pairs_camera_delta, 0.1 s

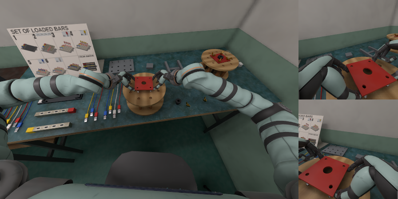R 24 -81 497, -63 46 62, -7 -83 55, 35, tips 12 7 104, 12 72 106, 5 37 61. L -74 -76 492, 65 38 66, 7 83 -55, 35, tips 12 -6 104, 12 -72 105, 6 -37 61. Base. Head 3 49. Camera 499, -1 -55 -83

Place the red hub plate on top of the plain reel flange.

R: position x=+1 y=+2 z=+0 grip=+1 thumb thumb_x=+1 thumb_y=+0 thumb_z=+0 index index_x=+0 index_y=+0 index_z=+0 middle middle_x=+0 middle_y=+0 middle_z=-1 | L: position x=+0 y=+2 z=+0 grip=-1 thumb thumb_x=+1 thumb_y=+0 thumb_z=+0 index index_x=+0 index_y=+0 index_z=+0 middle middle_x=+0 middle_y=+0 middle_z=+0 | base forward=+0 left=+0 turn_left=+0.0
